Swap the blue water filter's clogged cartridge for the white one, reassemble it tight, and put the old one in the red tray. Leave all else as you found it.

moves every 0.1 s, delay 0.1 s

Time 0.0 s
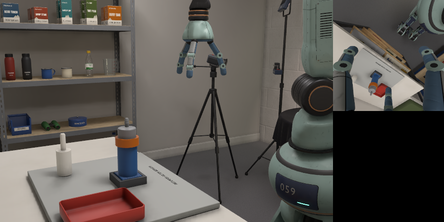C511 R528521513499600500563500422142t500418647i571541647m429541647e614447507

hold
B505499500
B517497500
B533494500
B546492500
B552492500
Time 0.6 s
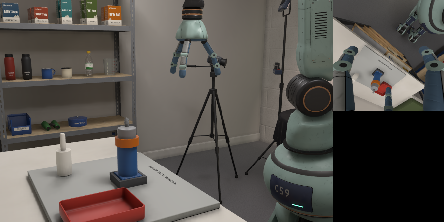C511 R520521508499600500563501422142t500418647i571541647m429541647e608447504

B549492500
B539493499
B524496499
hold
hold
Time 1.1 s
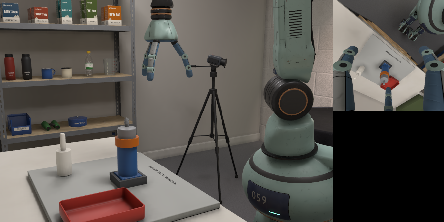C511 R500522497500600500563500422142t500418647i571541647m429541647e587447492

hold
hold
hold
hold
hold
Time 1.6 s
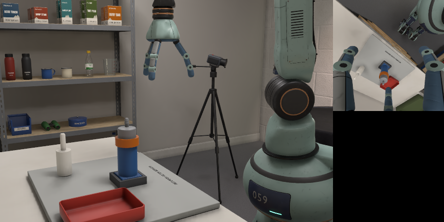C511 R502521498499600500563500422142t500418647i571541647m429541647e588447492

hold
hold
R497500495500512500500t500508500i493496500m507496500
R494500490500526499500t500512500i490494500m510494500
R491500486500533499500t500511500i490494500m510494500
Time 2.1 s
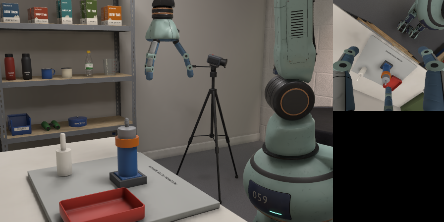C511 R501521496499600500553500415139t500423647i567539647m433539647e587447492

R489500483501536500500t500509499i491495499m509495499
R488500480501540500500t500506500i491495500m509495500
R487500478500543500500t500505500i490495500m510495500
R486501476500547500500t500505500i490494500m510494500
R486501476500548501500t500507500i490494500m510494500
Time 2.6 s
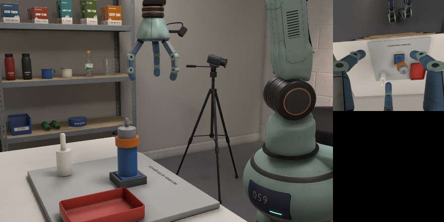C511 R495521486500600501482501402107t500436647i552530647m448530647e581447492

R487502476500550501500t500508500i496498500m504498500
R487504477500552501500t500508500i496498500m504498500
R487506478500553500500t500508500i497498500m503498500
R487508478499554500500t500499500i496498500m504498500
R487511479500553501500t500509499i483490497m517490497
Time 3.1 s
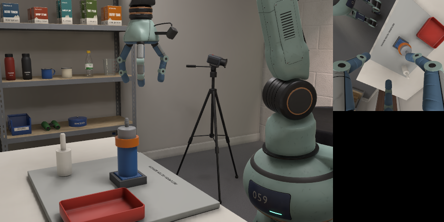C511 R487523474501600501409501458087t500447647i544525647m456525647e572449490

R488513479500553501500t500503500i499499500m501499500
R489515480500551501500t500504500
R490517483500549501500
R491517485500547501500
R493516487500545500500
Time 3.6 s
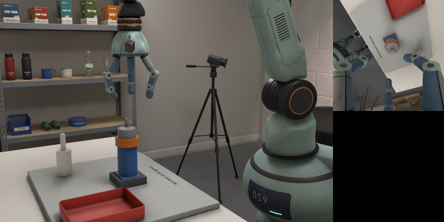C511 R481532462500600501418500557081t500451647i541524647m459524647e562453486

R495513490500542500500m499501500
R495511493500538501500
R497508494500534501500
R498506495500530500500
R499503498500518500500
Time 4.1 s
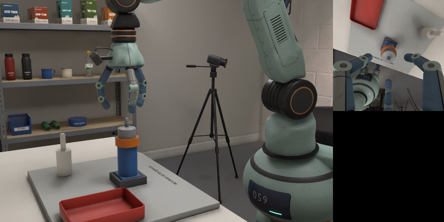C511 R479537458500600500472500596082t500451647i542524647m458524647e558455484

hold
R500500500
hold
R500501500500502500500i499500500
R501508500500514501500t500506499i493496499m507496499
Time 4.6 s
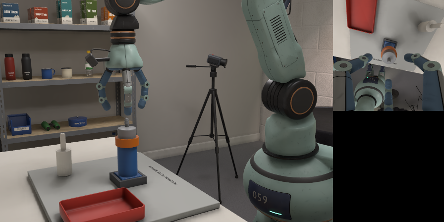C511 R478538458500600500479500598082t500451647i542524647m458524647e558455484

R501518501500528501500t500503500i498499500m502499500
R501527501500539500500t500508499i490494498m510494498
R501531500500546500500t500500501i502501500m499501500
R501530500500549500500t500499500
R500525500500547500500
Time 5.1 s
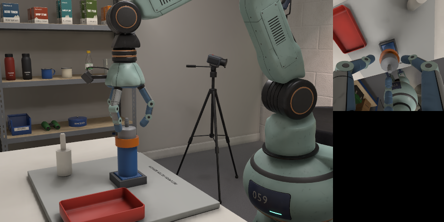C511 R479551458500600500548500587072t500455647i537522646m462522646e555457483

R500518500501543500500
R500512500501536500500
R500509500500521501500
R500507500
R500503500500501500500
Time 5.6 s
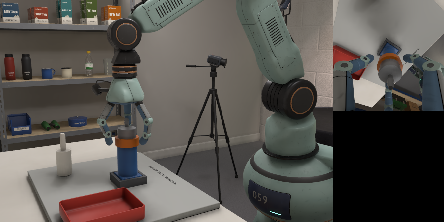C511 R479558458500600500585500552076t500454646i540523646m461523646e553458482

hold
hold
R501500502t500503500i497498500m503498500
R501500503t500512498i486492497m514491497
R501500502t500504500i495497500m505497500
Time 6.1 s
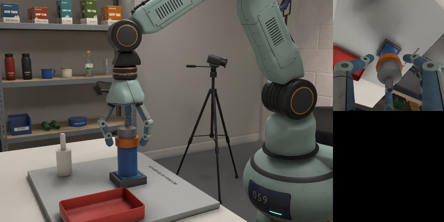C511 R479559459500600500585500552073t500456646i538522646m462522646e553458482

Rt500514497i483490496m517490496
Rt500496501i505503501m495503501
Ri506504501
Rt500494502i508505502m492505502
Rt500503501i498499501m502499501
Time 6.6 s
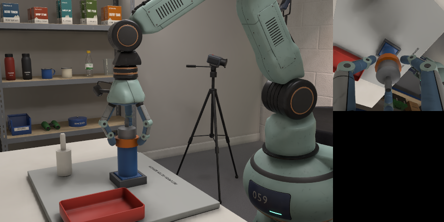C511 R479559459500600500585500552067t500458647i536521646m465520646e553458482

Ri496498500m504498500
Rt500506500
Rt500506500i495497500m505497500
Rt500501499i496497500
Ri499499500m504498500
Rt500508498i492495498m507496498
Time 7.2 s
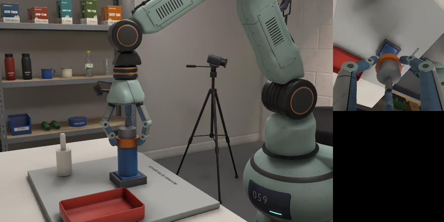C511 R479559459500600500585500552057t500463647i532518647m469517647e553458482

Rt500522493i478488491m521488491
Rt500532488i466481482m533481482
Rt500532486i463478479m535479479
R500499500500497500500i464478479m535479479
R500499500500484500500
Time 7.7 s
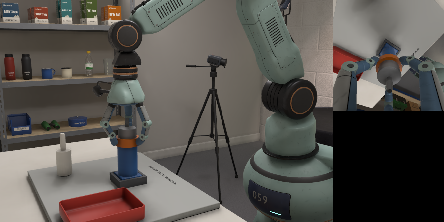C511 R479559459500600500584500554052t500467646i530519646m471517646e553458482

R500499500500469500500i465477479
R501499500500457500500
R500499500500450500500
R500499500499446499500
R500499500499445499500
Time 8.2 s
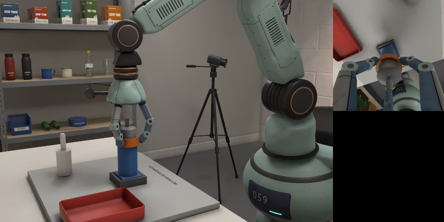C511 R479559459500600500522500598052t500467646i530519646m471517646e553458482

R500499500500445500500
R501499500500446500500
R501499500499445500500
R500499500499446499500
R500499500500445499500
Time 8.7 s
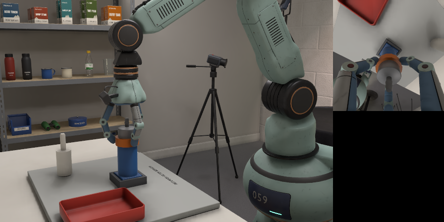C511 R479559459499600500436500576052t500467646i529519646m471517646e553458483

R500499500500446499500
R500499500499446499500
R500499500499446499500t500530487i466476479
R501499500499446500500
R501499500500445500500
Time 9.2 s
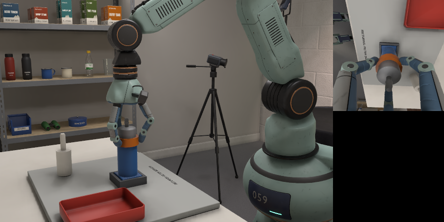C511 R479558459500600500401500487052t500467646i530519646m471517646e553458483

R501499500500445499500
R500499499500446499500
R500499500500446499500
R501499500500445499500
R501499500500446499500
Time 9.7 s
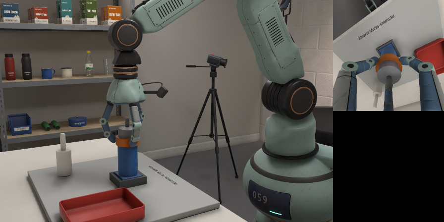C511 R479558459500600500468500405052t500466646i530518646m471517646e553458482

R501499500499445499500
R500499500499445500500
R500500500500446500500
R501499500500446500500
R501499500500445499500
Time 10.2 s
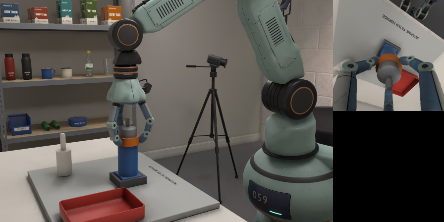C511 R479558459499600500556500417052t500466646i530518646m471517646e553458483

R500499501500445499500i466475478m535481479
R500499500500447500500
R501499500500453500500
R501499500500461500500
R500499500500477499500
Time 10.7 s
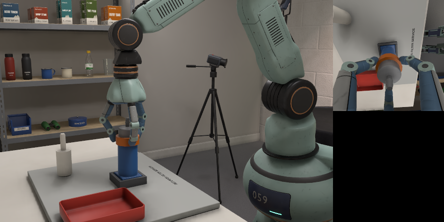C511 R479558459500600500600500496052t500466646i530517646m472517646e553458483

R500499500500492499500
hold
hold
R500499501500501500500t500523491i472481486m527484486
R500499501500502500500t500508498i490493497m510494497
R501499500500504500500t500499500i501500500m499500500
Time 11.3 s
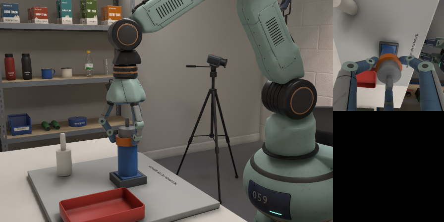C511 R479558459500600500600500509052t500466646i531517646m472517646e553458483

R501500500500508500500t500497500i502502500m497502500
R500500500500520500500t500496500i503503500m496502500
R500500500500533500500t500494500i505504500m493503500
R500500500501543500500t500494500i504502500
R500500500501550500500t500496500
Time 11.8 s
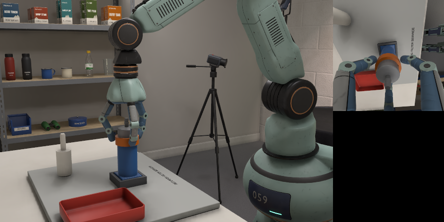C511 R479558459500600500596500472065t500459646i535521647m467520646e553458483

R500500500500554500500t500499500
R500500500500554500500m499500501
R500500500500553500500
R500500500500553500500
R500500500500554500500
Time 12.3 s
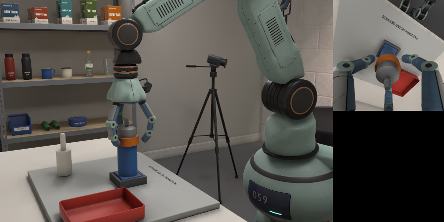C511 R479558459500600500538500407069t500457646i537521647m463521647e553458483

R500500500501555500500
R500500500501554500500
R500500500500554500500
R500500500500554500500
R500500500500554500500
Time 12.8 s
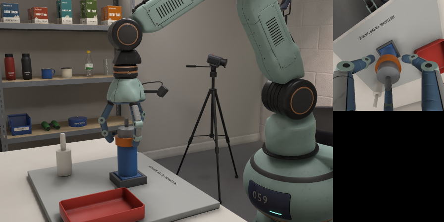C511 R479558459500600500442500419069t500457646i537521647m463521647e553458483

R500500500501554500500
R500500500501553500500
R500500500500554501500
R500500500500554501500
R500500500500553500500
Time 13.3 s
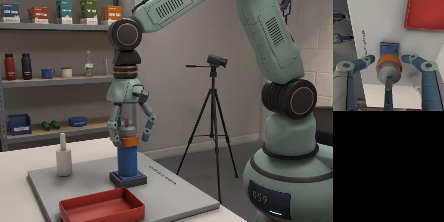C511 R479558459500600500400500506069t500457646i537521647m463521647e553458483

R500500500500553500500
R500500500501554500500
R500500500501554500500
R500500500500554500500
R500500500500554501500
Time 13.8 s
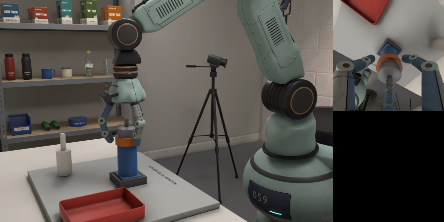C511 R479558459500600500451500587069t500457646i537521647m463521647e553458482

R500500500501553501500
R500500500501554500500
R500500500500554500500
R500500500500553500500
R500500500500548500500
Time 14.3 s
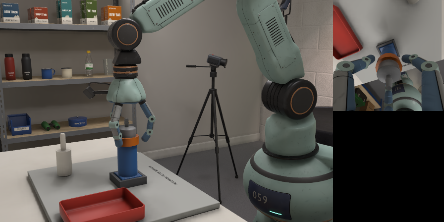C511 R479558459500600500547500588069t500457646i537521647m463521647e553458483

R500500500501539500500
R500500500501522500500
R500500500500508500500
hold
hold
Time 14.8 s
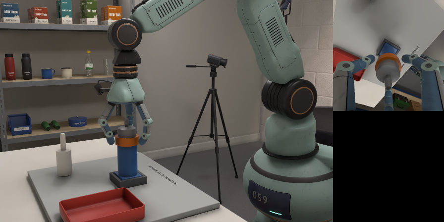C511 R479558459500600500587500549069t500457646i537521647m463521647e553458483

Rt500505500i496498500m505497500
hold
Rt500505500i496498500m505497500
Rt500505500i496498500m505497500
Rt500505500i496498500m505497500
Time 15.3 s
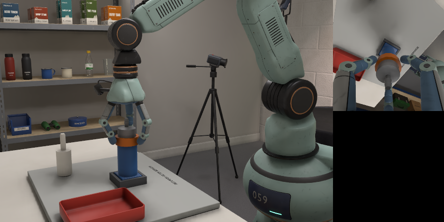C511 R479558459500600500587500549060t500462647i533519647m468518647e553458483

Rt500499500i496498500m505497500
Rt500505499i493496499m507496498
R500500500t500518494i479488492m521488491
Rt500529488i467481482m533481481
Rt500532487i464479479m536479478
R500499500500491500500
R500499500500476500500t500530487
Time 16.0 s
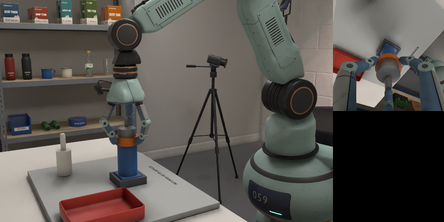C511 R479558459500600500585500553052t500466646i530518646m472516646e553458483

R500499500500462500500
R500499500499452500500
R500499500499448500500
R500499500500446500500
R500499500500445500500
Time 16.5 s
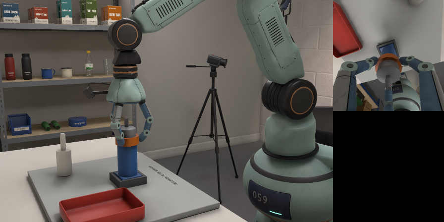C511 R479558459500600500515500599052t500466646i530518646m472516646e553458483

R500499500499445500500i466477479
R500499500499446500500
R500499499500446499500
R501499499500445499500
R501499500499445499500
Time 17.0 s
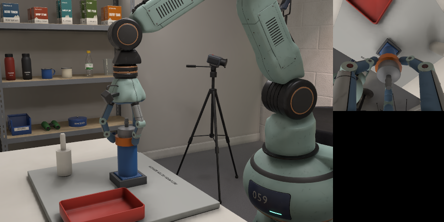C511 R479558459500600501423500564052t500466646i530518646m472516646e553458482

R500499500499446500500
R500499500499446500500
R501499500499446499500
R501499500500445499500
R500499500500444499500
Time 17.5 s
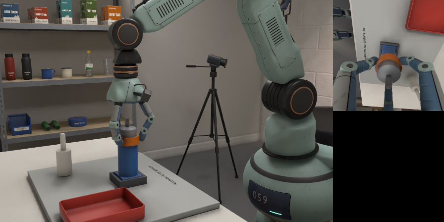C511 R479558459500600500402500478052t500466646i530518646m472516646e554458483

R501499500500446499500
R501499500500446499500i466476480m536480479
R501499500499445499500
R501499500499446499500
R501499500500445499500
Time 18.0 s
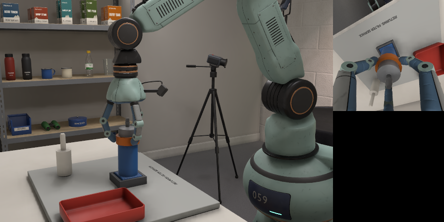C511 R479558459500600500467499406052t500466646i530518646m472517646e554458483

R501499500500445500500
R500499500500445500500
R500499501500445499500
R500499501500445499500
R500499500500446500500
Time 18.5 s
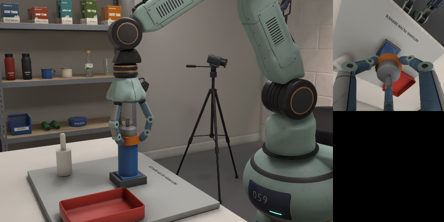C511 R479557459500600500563500422052t500466646i530518646m472517646e553458483

R501499500500445500500
R501499500500449500500
R500499500500455500500
R500499501500468500500
R500499501500485500500
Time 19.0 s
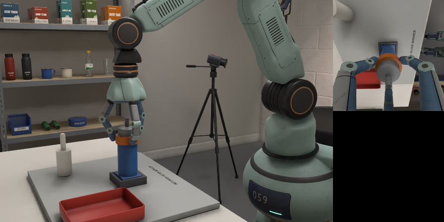C511 R479557459500600500600500502052t500466646i530517646m473517646e554458483

Ri466476479m534479479
hold
hold
R500499500500502500500t500516495i481487492m519488492
R500499500500503500500t500501500i499500500m500500501
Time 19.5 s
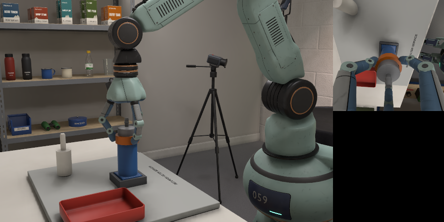C511 R479557459500600500600500509052t500465646i531517646m473516646e554458483

R500499500501504500500t500498500i502501500m498501500
R500500500501508500500t500496500i503502500m497502500
R500500500500520500500t500494500i505503500m492504500
R500500500500533500500t500493500m492504500
R500500500500544500500t500496500i503502500m494503500
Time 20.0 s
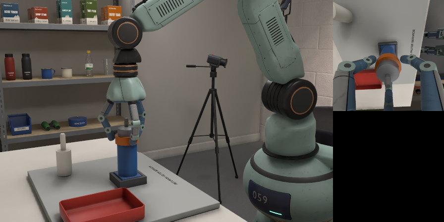C511 R479557459500600500598500478066t500458646i536520647m465521647e554458483

R500500500500550500500t500499500m498501500
R500500500500555500500
R500500500501553500500
R500500500501548500500
R500500500500539500500
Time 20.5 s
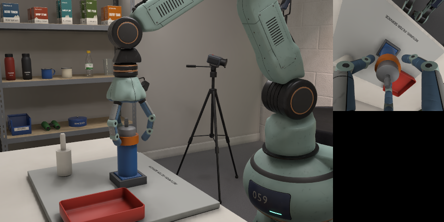C511 R479557459500600500547500412070t500457646i537521647m463522647e554458483

R500500500500523500500
R500500500500508500500
hold
hold
Rt500505500i496498500m504497500
hold
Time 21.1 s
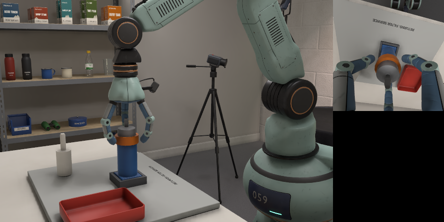C511 R479557459500600500520500402068t500458646i537521647m464521647e554458483

Ri496498500m504497500
Rt500505500i496498500m504497500
Ri496498500m505497500
Rt500505500i496498500m501500500
Rt500499500i496498500
Rt500501500i499500500m502499500
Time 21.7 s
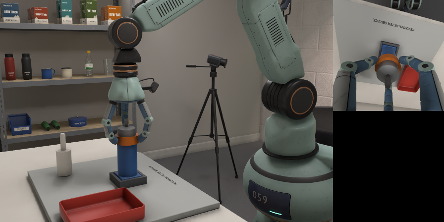C511 R479557459500600500520500402057t500463647i530517647m467519647e554458483

Rt500512496i486492495m517490494
Rt500524491i473484487m530482486
Rt500532486i464479478m538477477
Ri465480479m537478478
R500499500500491500500t500530487
R500499500500476500500
R499499500500461500500i466480480
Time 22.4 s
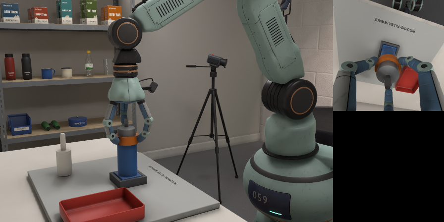C511 R479557459500600500530500405052t500466646i528517646m470518646e554458483

R499499500500451500500
R500499500499446500500
R500499500499444500500
R500499500500448500500
R500499500500454500500
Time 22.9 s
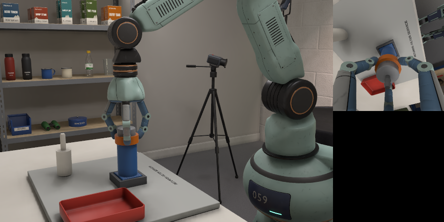C511 R479557459500600500595500467052t500466646i528517646m470518646e553458483

R500497500500468500500
R500492500500485500500m536476479
R500490500
hold
R500499500
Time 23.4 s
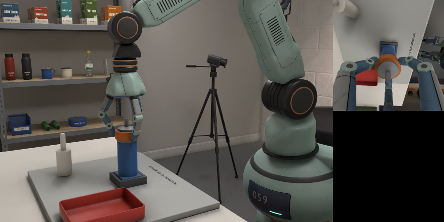C511 R479554459500600500600500506052t500466646i528517646m470518646e555457483

hold
hold
R500484500
R502468498
R511463489
R521469478500502500500
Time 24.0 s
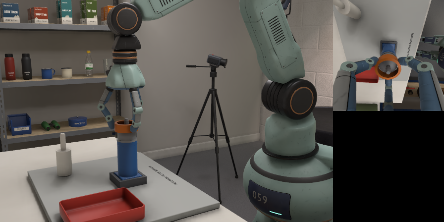C511 R480545458500600500600500505052t500466646i528517646m470518646e559455484

R529481469500510500500
R534497464500520500500
R532518467500528499500
R525534474500532499500
R517546483500534500500
